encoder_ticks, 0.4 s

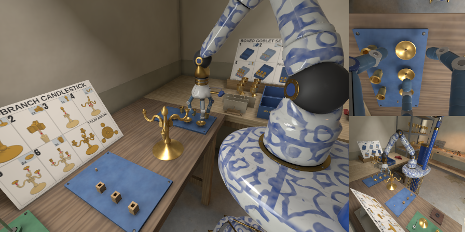R joints 49 37 34 118 -37 35 -59, 436 -144 885, 0 -1 -100, 34 94 -1, 72, tips 0 -44 147, 38 22 147, -38 22 146. Torso joints 572. Base. Camera 65 452 1274, 58 -64 -50, -76 -65 -5
2602,2467,2434,3394,1631,2449,1371,72,0,-44,147,38,22,147,-38,22,146,572,0,0,2048

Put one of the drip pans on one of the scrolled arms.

2602,2472,2431,3395,1626,2442,1367,72,0,-44,147,39,22,147,-38,22,146,572,0,0,2048
